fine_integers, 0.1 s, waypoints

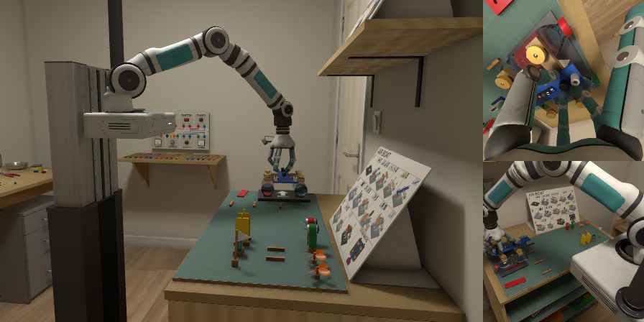R 598 343 985, 3 -8 -100, 100 5 3, 28, tips 0 -25 146, 110 -36 132, 12 16 146, -13 17 146, -108 -35 133. Base. Camera 601 -1149 1245, -12 98 -15, 99 12 1
59834,34254,98474,21123,22206,-555,2757,0,-2451,14648,11019,-3562,13175,1154,1628,14592,-1259,1668,14623,-10836,-3516,13335,0,0,0

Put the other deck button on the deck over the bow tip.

59813,34293,98349,21120,22207,-555,2768,0,-2162,14644,11273,-3625,12905,1338,1810,14687,-1274,1675,14621,-11332,-3662,12904,15,44,6
